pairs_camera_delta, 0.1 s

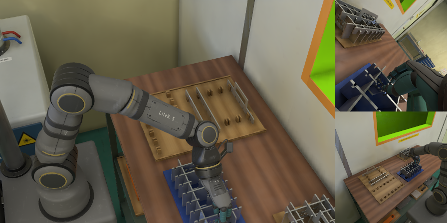R 126 256 1065, -2 74 67, 37 63 -69, 11, tips 12 28 105, 18 51 105, 3 51 106. Base. Camera 1015, 0 -69 -72

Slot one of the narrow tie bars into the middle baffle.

position x=+0 y=-9 z=-9 grip=+1 thumb thumb_x=+0 thumb_y=-1 thumb_z=+0 middle middle_x=+0 middle_y=+0 middle_z=+0 | base forward=+0 left=+0 turn_left=+0.0
